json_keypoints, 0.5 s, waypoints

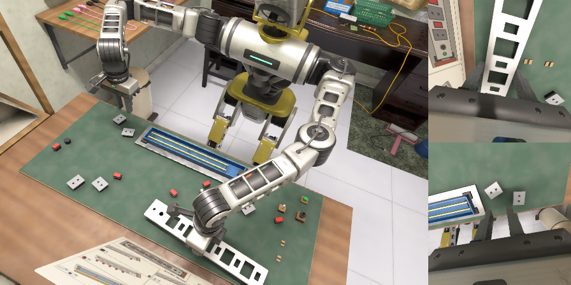R 385 -336 122, -1 0 -100, 7 -100 0, 27. L 601 96 44, 0 0 -100, -100 4 0, 55. Base. Camera 809 156 728, -59 -22 -78, -47 87 11
{"right": {"points": [385.5, -335.9, 241.6, 383.2, -312.7, 121.6, 386.6, -359.3, 121.6]}, "left": {"points": [601.3, 95.8, 164.0, 563.8, 97.3, 43.9, 639.1, 94.5, 44.0]}, "base": [0.0, 0.0, 0.000]}

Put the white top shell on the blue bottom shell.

{"right": {"points": [385.1, -336.0, 241.8, 382.8, -312.8, 121.8, 386.2, -359.4, 121.8]}, "left": {"points": [531.7, 71.4, 199.8, 502.9, 87.5, 79.9, 560.2, 56.2, 79.7]}, "base": [-0.1, 0.0, 0.000]}
